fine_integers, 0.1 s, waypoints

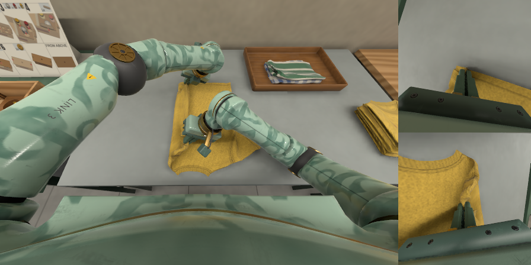R 355 40 835, 0 52 -85, 0 85 52, 4. L 660 56 826, 38 46 -80, 9 -88 -46, 3. Base. Head 0 63. Camera 164 0 1270, 45 0 -89, 0 -100 0
35486,4025,83498,-62,-30225,-8546,364,66040,5575,82582,-25968,121,-5471,305,0,0,0,-5,10986

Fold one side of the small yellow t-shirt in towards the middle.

35398,3466,82616,-64,-30065,-9072,263,66081,5349,82204,-25911,159,-5476,170,60,-5,1,-5,10944
